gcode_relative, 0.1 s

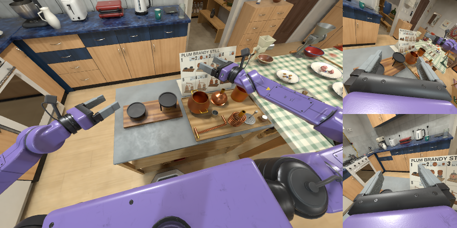R 568 -312 1113, 89 44 -10, 43 -90 -11, 94. L 449 161 1092, 64 -74 -19, -70 -67 24, 94. Base. Camera 118 -16 1448, 52 -12 -84, -23 -97 0

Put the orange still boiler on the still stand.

T1 G91 G1 X-1.1 Y2.6 Z-20.6 A-3.6 B5.2 C-0.5 S94.0
